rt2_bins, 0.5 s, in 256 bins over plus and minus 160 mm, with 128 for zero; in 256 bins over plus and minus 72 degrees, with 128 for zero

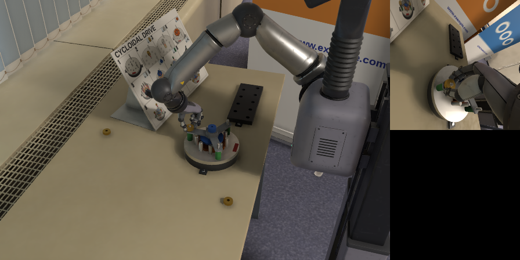R 446 -99 92, 0 0 -100, -60 -80 0, 19, tips 13 23 104, 20 55 105, 5 55 105, -9 36 47. Base. Camera 126 922 903, 23 -76 -61, -96 -28 0

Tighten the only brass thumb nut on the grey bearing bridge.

0 128 128 128 128 128 219 143 127 115 130 129 138 129 128 138 129 128 128 130 128 128 128
